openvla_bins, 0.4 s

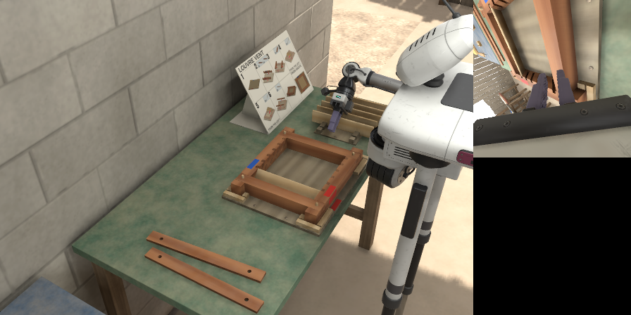R 354 -109 1869, -35 94 -5, 40 19 90, 17. Base. Camera 1171, -4 -80 -60

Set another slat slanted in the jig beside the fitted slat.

128 128 128 128 128 128 40 127 120 128
